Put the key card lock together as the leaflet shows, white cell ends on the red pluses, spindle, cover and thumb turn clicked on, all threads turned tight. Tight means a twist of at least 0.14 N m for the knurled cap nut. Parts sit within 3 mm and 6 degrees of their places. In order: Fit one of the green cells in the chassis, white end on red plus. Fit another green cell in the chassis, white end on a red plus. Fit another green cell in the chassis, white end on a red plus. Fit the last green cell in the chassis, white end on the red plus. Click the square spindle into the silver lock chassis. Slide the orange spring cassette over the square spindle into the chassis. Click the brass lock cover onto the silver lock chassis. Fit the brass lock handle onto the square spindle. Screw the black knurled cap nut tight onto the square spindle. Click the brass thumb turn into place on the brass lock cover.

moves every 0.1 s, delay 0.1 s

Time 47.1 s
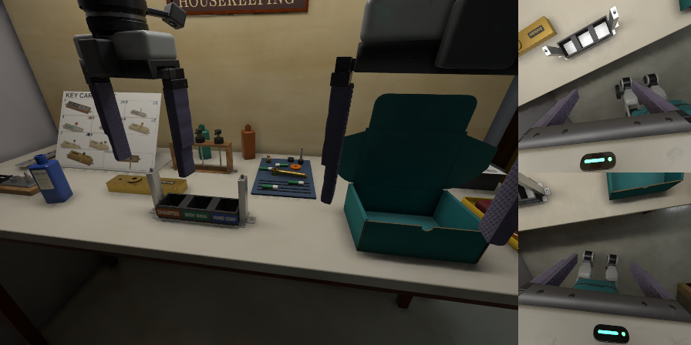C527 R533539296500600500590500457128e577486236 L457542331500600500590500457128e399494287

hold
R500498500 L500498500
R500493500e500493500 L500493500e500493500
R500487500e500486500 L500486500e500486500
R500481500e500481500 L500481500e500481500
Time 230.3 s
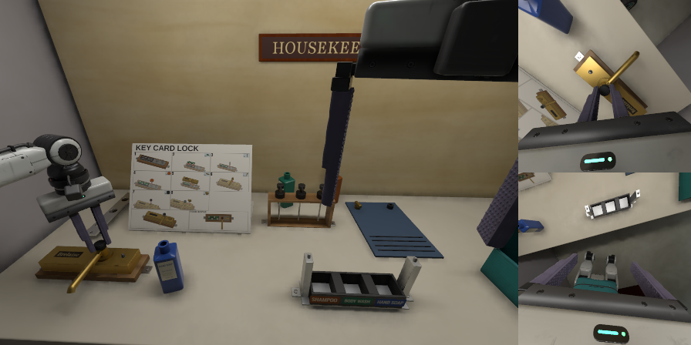C527 R534540296500600500590500457128e578487237 L394613359500600500428500430025e373548287

L500501500500552500500
L500501500500548500510
L500501500500531500500
hold
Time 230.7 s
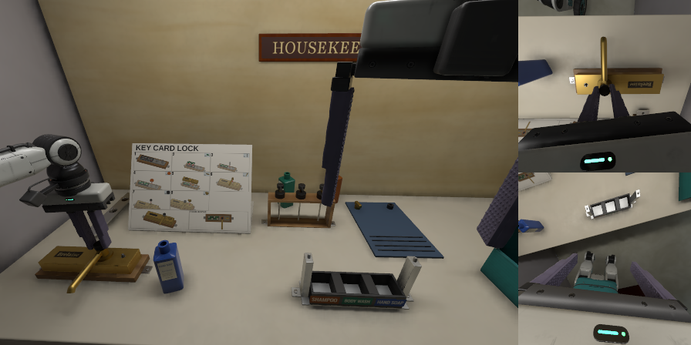C527 R534540296500600500590500457128e578487237 L394613359500600500400500499025e373547287

hold
L500501500500500500500
hold
hold
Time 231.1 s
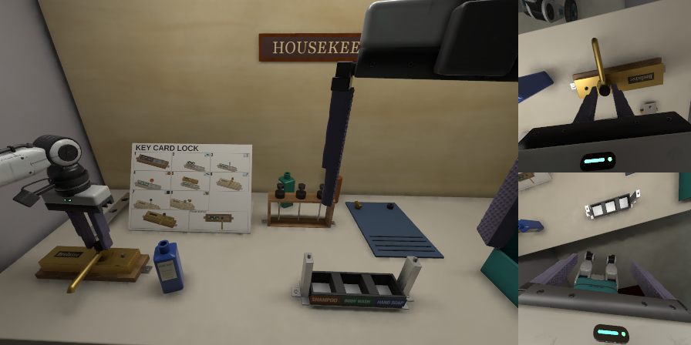C527 R534540296500600500590500457128e578487237 L394614359500600500400500509035e373547287

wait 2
L500499500500477500500
L500499500500454500500
L500500500500446500500
L500500500500445500500
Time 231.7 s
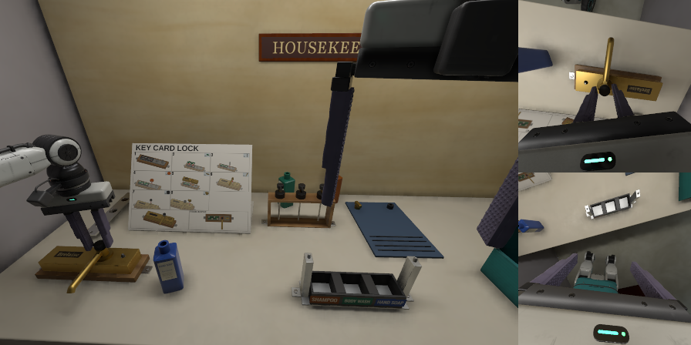C527 R534540296500600500590500457128e578487237 L394613359500600500406500466035e373547287

L500500500500445500500
L500500500500446500500
L500500500500446500500
L500500500500445500500
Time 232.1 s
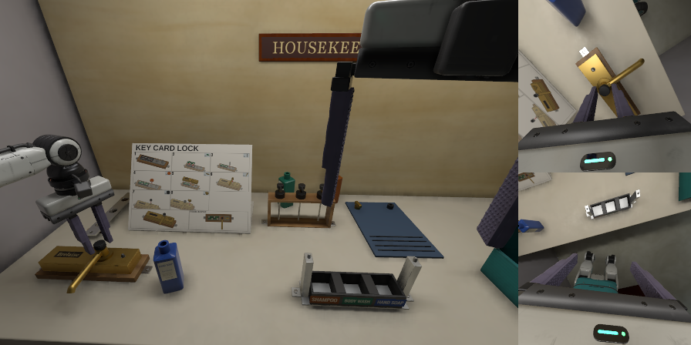C527 R534540296500600500590500457128e578487237 L394613359500600500461500408035e373547287

L500500500500445500500
L500500500500445500500
L501500500499445500500
L501500500499445500500
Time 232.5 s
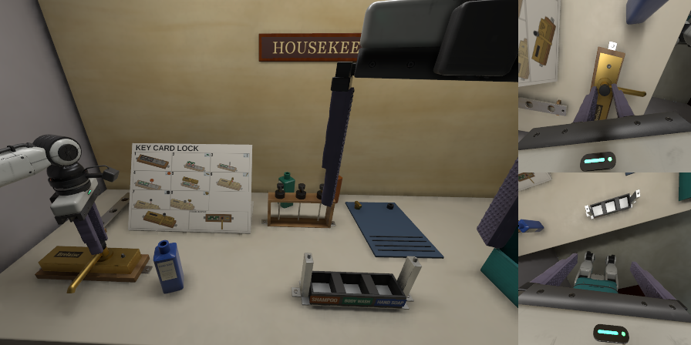C527 R534540296500600500590500457128e578487237 L394613359500600500541500409035e373547287

L500501500500445500500
L499500500500446500500
L500500500500446500500
L500500500500445500500
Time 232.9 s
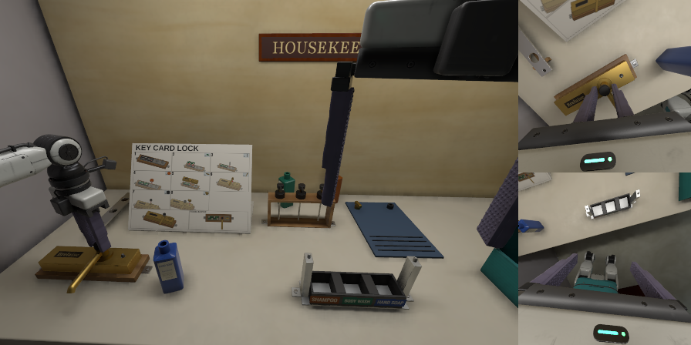C527 R534540296500600500590500457128e578487237 L394613359500600499595500468035e373547287

L500500500500445500500
L500500500500445500500
L500500500500445500500
L500500500500446500500
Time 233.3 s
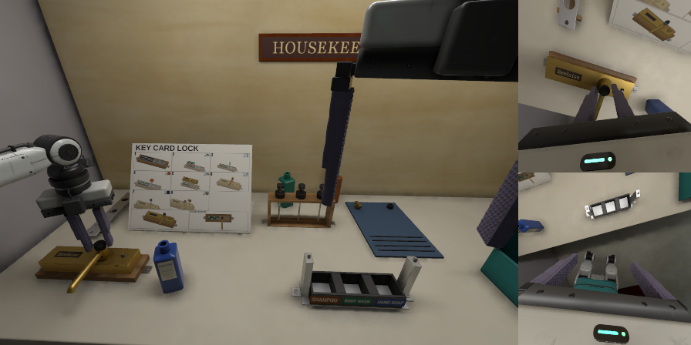C527 R534540296500600500590500457128e578487237 L394614359500600500587500549035e373547287

L500500500500446500500
L500500500500445500500
L500500500500445500500
L500500500500445500500
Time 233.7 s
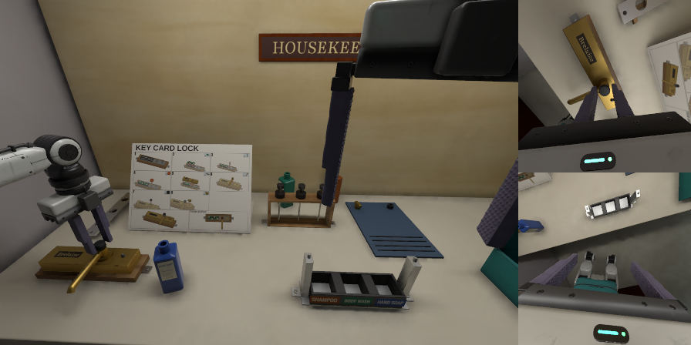C527 R534540296500600500590500457128e578487237 L394613359500600500524500597035e373547287

L500500500500445500500
L500500500500445500500
L500500500500446500500
L500500500500449500484
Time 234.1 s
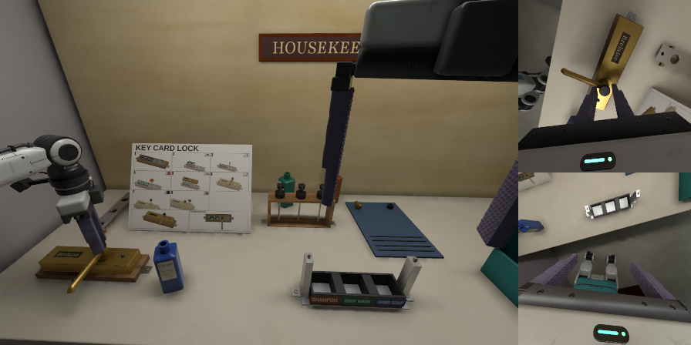C527 R534540296500600500590500457128e578487237 L394613359500600500444500583035e373547287

L500500500500468500500
L500500500500493500500
L500500500500522500500
L500500500500544500500
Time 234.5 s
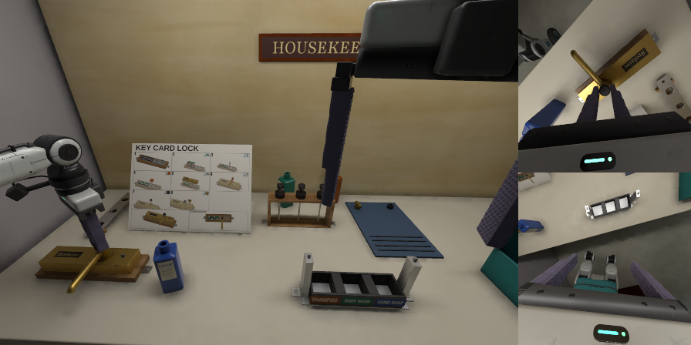C527 R534540296500600500590500457128e578487237 L394613359500600500421500562025e373547287

L500500500500553500500
L500500500500555500500
L500500500500555500500
L500500500500555500500
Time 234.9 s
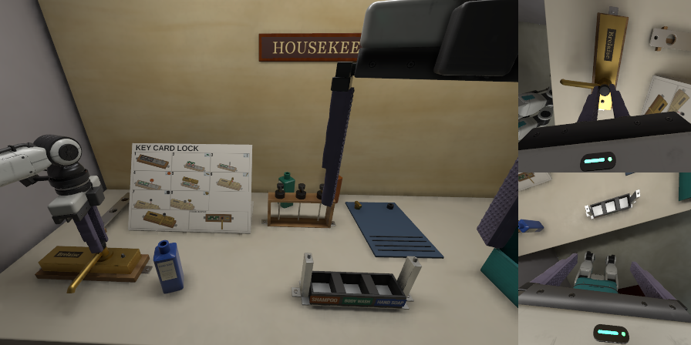C527 R534540296500600500590500457128e578487237 L394613359500600500488500599025e373547287

L500500500500555500500
L500500500500554500500
L500500500500554500500
L500500500500555500500
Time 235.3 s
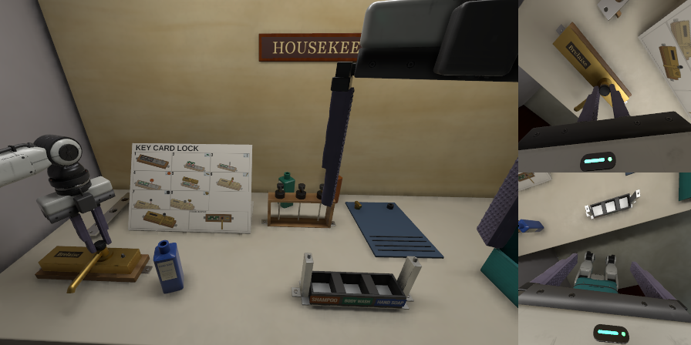C527 R534540296500600500590500457128e578487237 L394614359500600500565500576025e373547287

L500500500500555500500
L500500500500555500500
L500500500500555500500
L500500500500555500500
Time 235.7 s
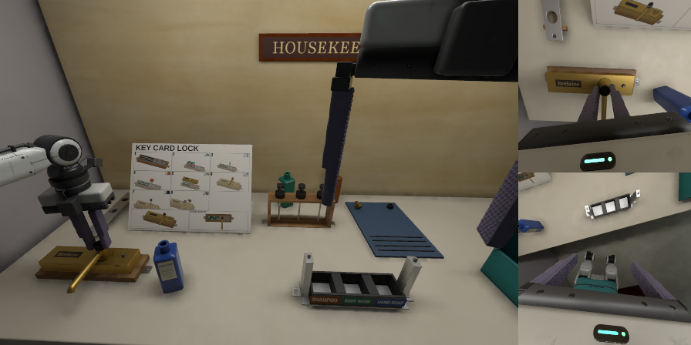C527 R534540296500600500590500457128e578487237 L394614359500600500600500504025e373547287

L500500500500555500500
L501500500499555500500
L501500500499554500500
L501500500500554500500
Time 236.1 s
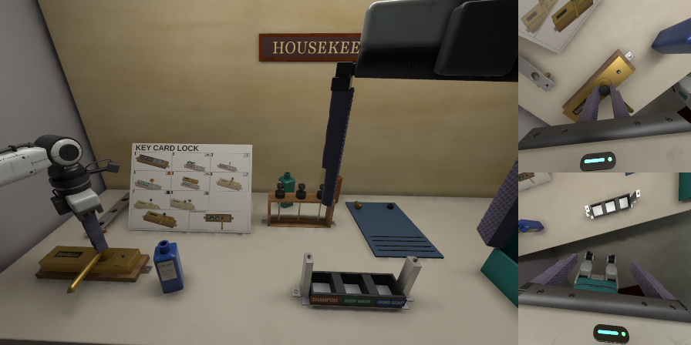C527 R534540296500600500590500457128e578487237 L394614359499600499571500429025e374547287

L500499500500555499500
L500499500500555499500
L501499500500555500500
L501499500500555500500
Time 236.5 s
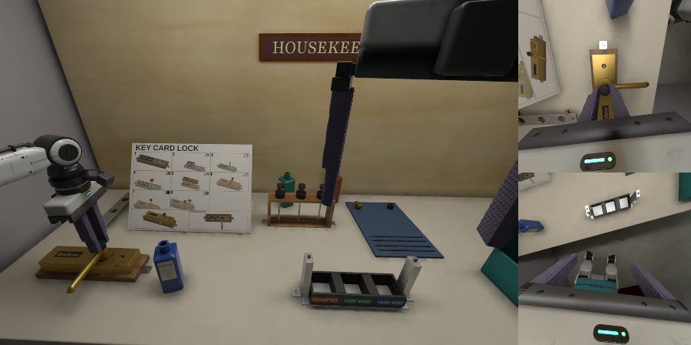C527 R534540296500600500590500457128e578487237 L394614359500600500496500400025e373547287

L501499500500555500500
L501499500500555500500
L500499500500555500500
L500499500500554500500
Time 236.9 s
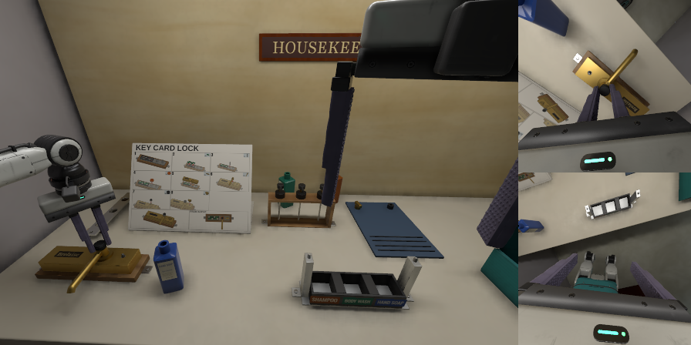C527 R534540296500600500590500457128e578487237 L394614359500600500424500435025e373547287

L500499500500554500500
L501499500500551500510
L500499500500532500509
L500499500500512500500
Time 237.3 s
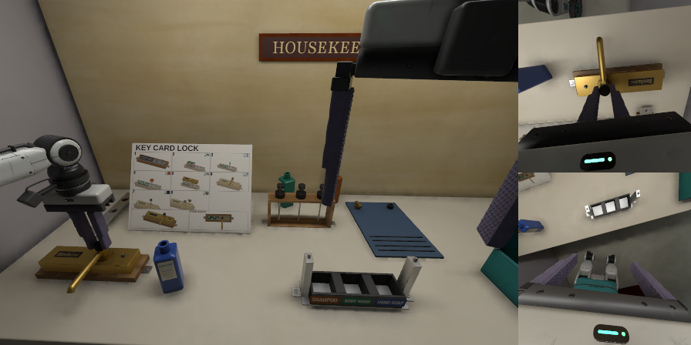C527 R534540296500600500590500457128e578487237 L394614359500600500400500505025e373547287

hold
hold
hold
hold
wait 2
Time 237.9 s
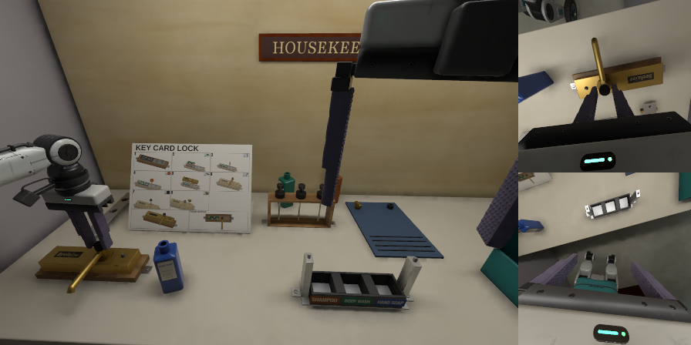C527 R534540296500600500590500457128e578487237 L394613359500600500400500510034e373547287

L500500499500477500500
L500500500500454500500
L500500500500446500500
L500501500500446500500
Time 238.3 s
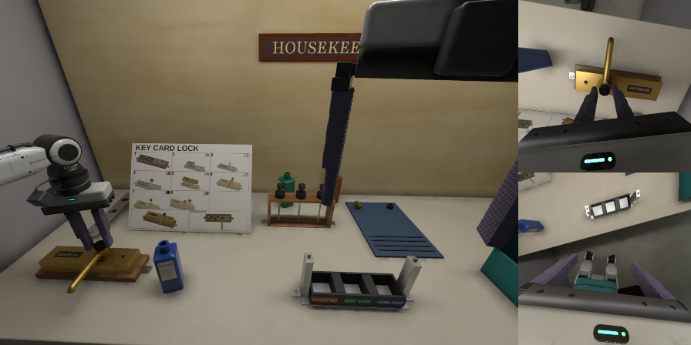C527 R534540296500600500590500457128e578487237 L394613359500600500406500466034e373547287

L500500500500446500500
L500500500500445500500
L500500500500445500500
L500500500500445500500
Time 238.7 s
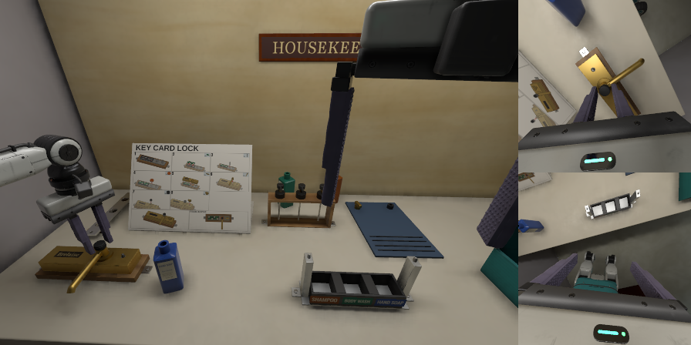C527 R534540296500600500590500457128e578487237 L394614359500600500461500408034e373547287

L500500500500445500500
L500500500500445500500
L500500500500446500500
L500500500500446500500
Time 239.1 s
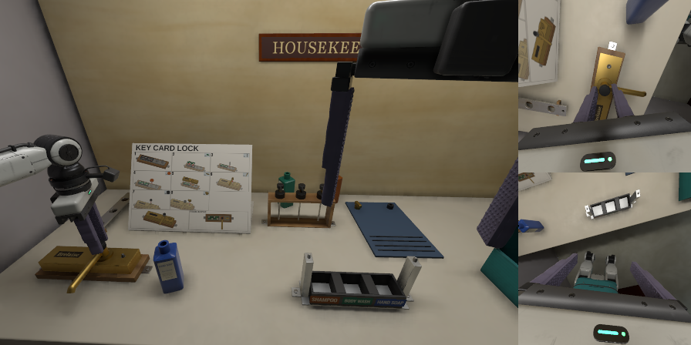C527 R534540296500600500590500457128e578487237 L394613359500600500541500409034e373547287

L500500500500445500500
L500500500500445500500
L500500500500445500500
L500500500500445500500
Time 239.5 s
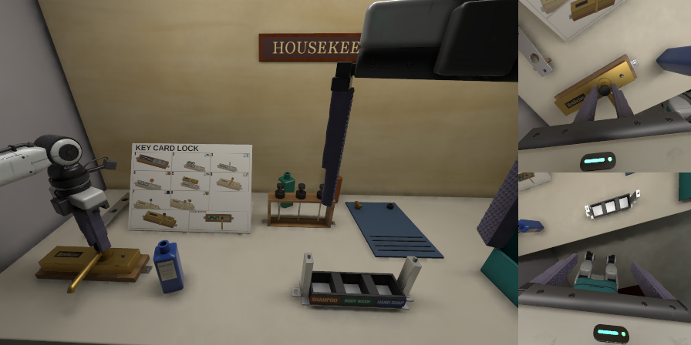C527 R534540296500600500590500457128e578487237 L394613359500600500595500468034e373547287

L500500499500446500500
L500500499500446500500
L500500500500445500500
L501500501500445499500
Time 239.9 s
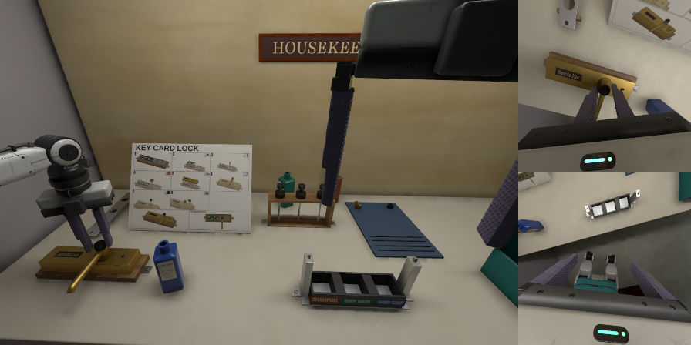C527 R534540296500600500590500457128e578487237 L394614359500600500588501548034e373546287

L501500501500445500500
L500500500500445500500
L500500499500445500500
L499500500500446500500
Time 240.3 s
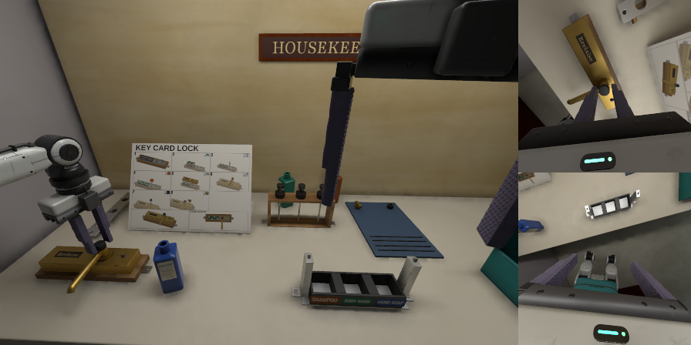C527 R534540296500600500590500457128e578487237 L394614359500600500524500597034e373547287

L500500500500446500500
L500500500500445500500
L500500500500445500500
L500500500500449500485
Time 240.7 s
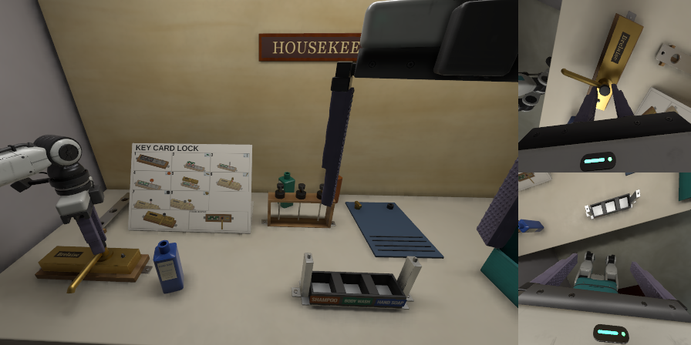C527 R534540296500600500590500457128e578487237 L394614359500600500445500584034e373546287

L500500500500469500500
L500499500500493500500
L500500500500521500500
L500500500501544500500
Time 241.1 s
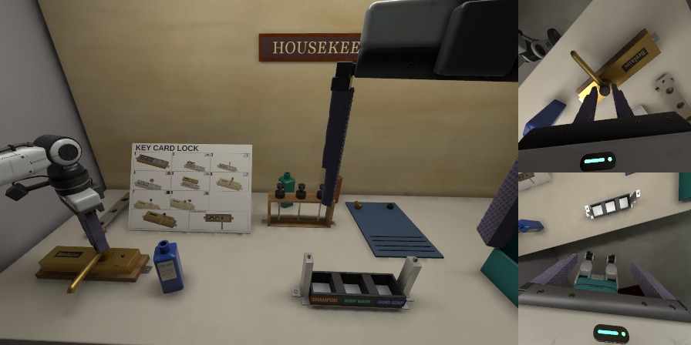C527 R534540296500600500590500457128e578487237 L394613359500600500422500562027e373546287

L500500500500553500500
L500500500500554500500
L501500500500555500493
L501500500500555500504
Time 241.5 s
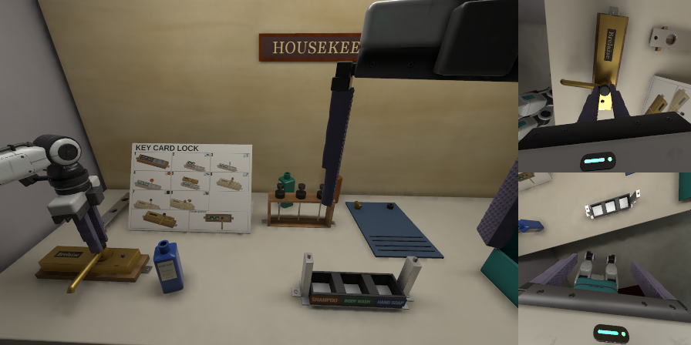C527 R534540296500600500590500457128e578487237 L394613359500600500488500599025e373546287

L501500500500555500500
L500500500500555500500
L500500500500555500500
L501500500500555499500
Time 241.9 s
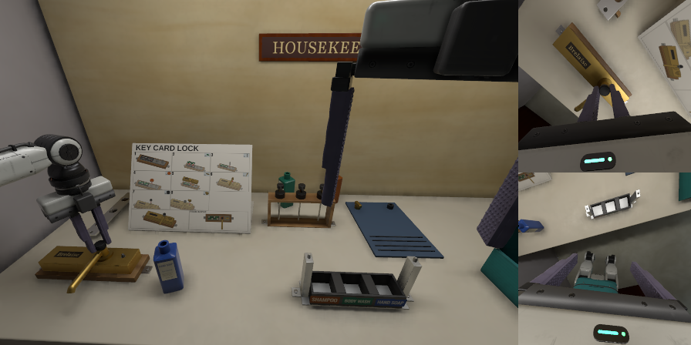C527 R534540296500600500590500457128e578487237 L394613359500600499565501576025e374547287

L501500500500555499500
L501500500500554500500
L501500500500554500500
L500500500500555499500
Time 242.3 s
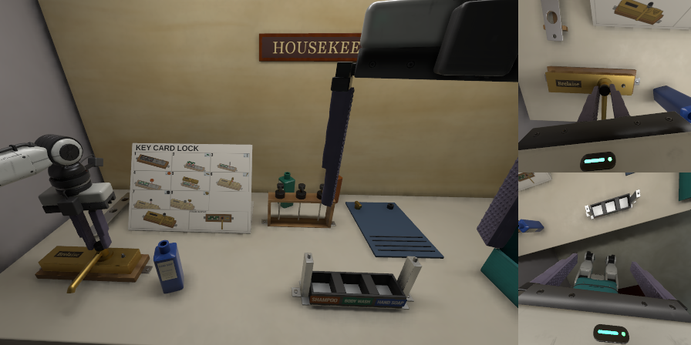C527 R534540296500600500590500457128e578487237 L394613359499600500600501504025e374547287

L500500500500555499500
L500500500500555499500
L501500500500555500500
L501500500500555500500
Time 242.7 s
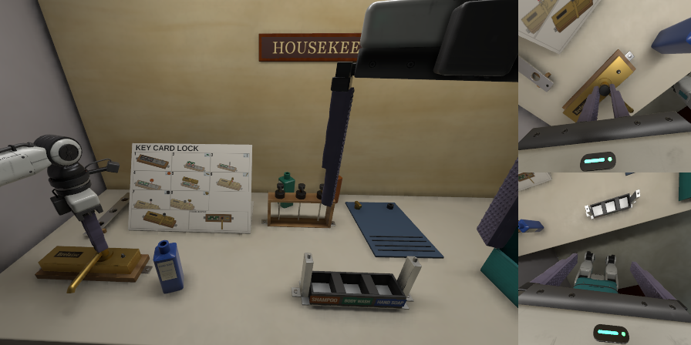C527 R534540296500600500590500457128e578487237 L394613359500600500570500429025e373546287

L500500500499555500500
L500500500499554499500
L500500500500554500500
L500500500500555500500
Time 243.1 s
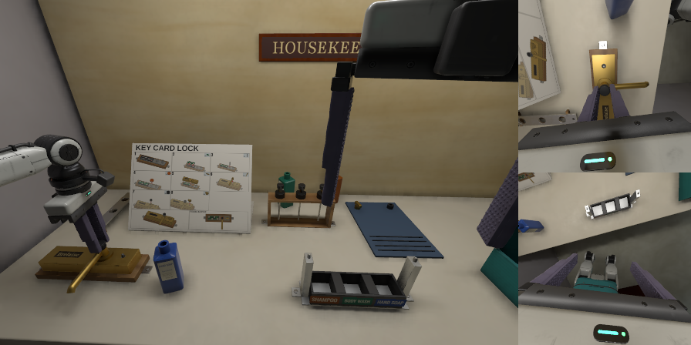C527 R534540296500600500590500457128e578487237 L394614359500600500496500400025e373546287

L500500500500555500500
L500500500500555500500
L500500500500555500500
L500500500500555500500
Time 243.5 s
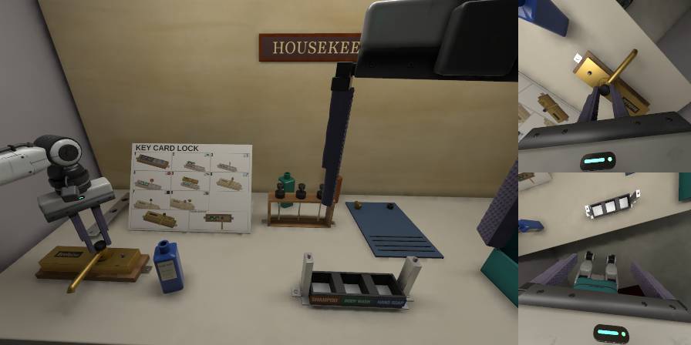C527 R534540296500600500590500457128e578487237 L394614359500600500423500436025e373546287

L500500500500555500500
L500500500500551500510
L500499500500532500509
hold
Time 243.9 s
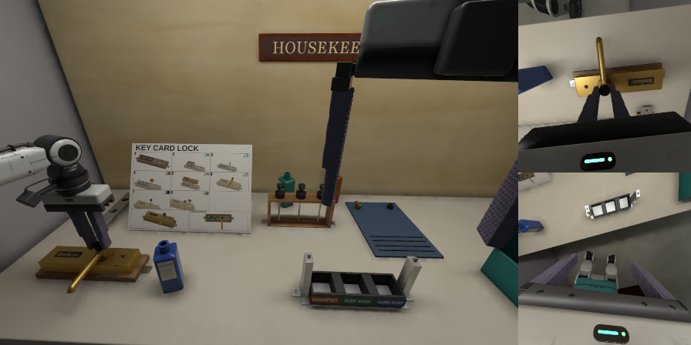C527 R534540296500600500590500457128e578487237 L394614359500600500400500506025e373546287

L500500500500502500500
hold
hold
hold
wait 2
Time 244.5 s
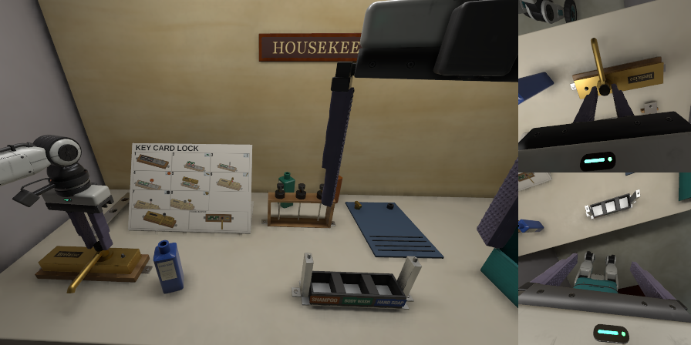C527 R534540296500600500590500457128e578487237 L394614359500600500401500511034e373546287

L500500500500477500500
L500500500500454500500
L500500500500446500500
L500499500500445500500
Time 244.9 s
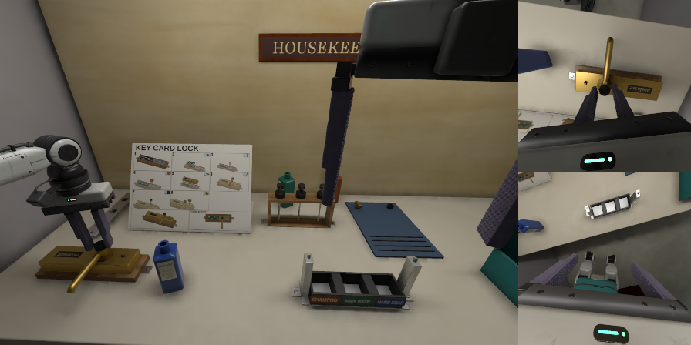C527 R534540296500600500590500457128e578487237 L394614359500600500405500467034e373546287

L500499500500445500500
L500500500500445500500
L500501500499445500500
L500500500499445500500
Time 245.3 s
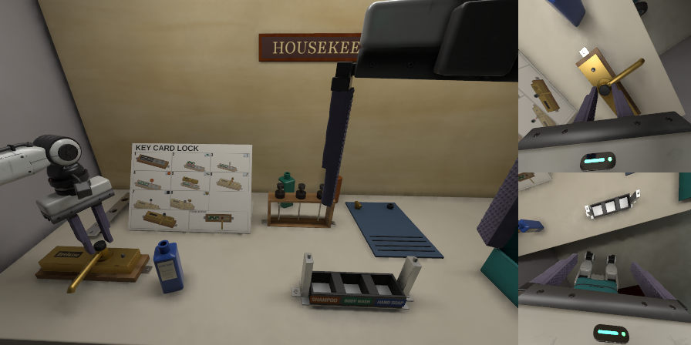C527 R534540296500600500590500457128e578487237 L394613359500600500460500408034e373546287

L500500500500445500500
L500500500500445501500
L500500500500445501500
L501500500500445500500
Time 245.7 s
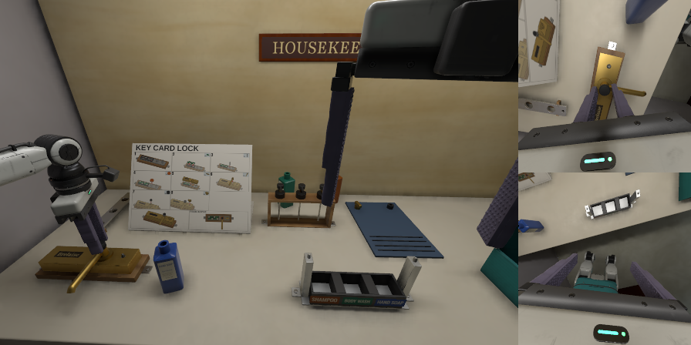C527 R534540296500600500590500457128e578487237 L394613359500600500541500409034e374546287

L500500500500445500500
L500500500500446500500
L500500500500446500500
L500500500500445500500
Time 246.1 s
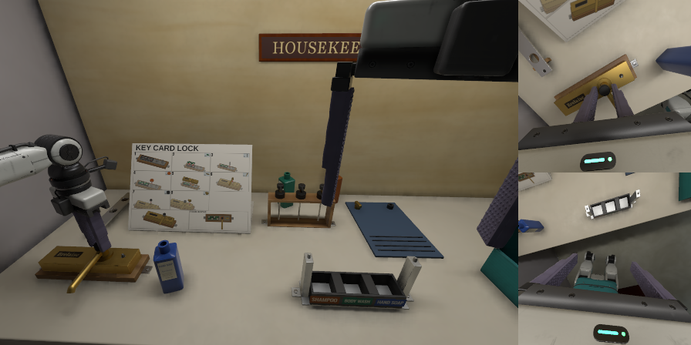C527 R534540296500600500590500457128e578487237 L394613359500600500595500468034e374546287

L500500500500445500500
L500500500500445500500
L500500500500445500500
L500500500500445500500
